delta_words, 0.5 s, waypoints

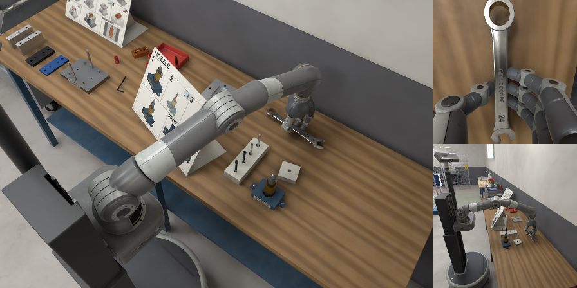R 333 1201 958, 4 100 4, 72 -5 69, 19, tips 0 -29 176, 30 11 176, 0 13 178, -30 15 178. Base. Camera 1237, 1 81 58, 100 -1 0

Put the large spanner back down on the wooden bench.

R down 11 away 1 tipaway 0 close 14t500507498i500496499m500496499r500496499 B500500500
